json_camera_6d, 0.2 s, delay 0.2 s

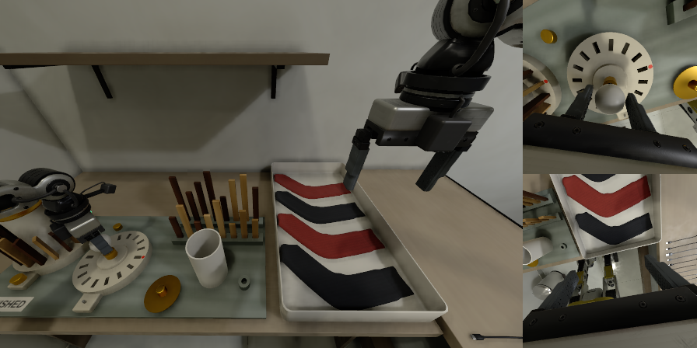R 203 12 279, 0 82 58, 100 1 -2, 110. L -442 191 481, -1 82 58, 82 33 -46, 55. Base. Camera 547, 0 -82 -58
{"right": {"position": [0.203, 0.012, 0.279], "rotation": [0.020, -0.579, 0.815, 1.000, 0.012, -0.016], "gripper": 0.110}, "left": {"position": [-0.442, 0.191, 0.481], "rotation": [0.568, -0.474, 0.673, 0.823, 0.333, -0.460], "gripper": 0.055}, "base": [0.000, 0.000, 0.000]}

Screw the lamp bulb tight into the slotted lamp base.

{"right": {"position": [0.203, 0.012, 0.279], "rotation": [0.020, -0.579, 0.815, 1.000, 0.012, -0.016], "gripper": 0.110}, "left": {"position": [-0.442, 0.192, 0.481], "rotation": [0.568, -0.478, 0.670, 0.823, 0.327, -0.464], "gripper": 0.042}, "base": [0.000, 0.000, 0.000]}
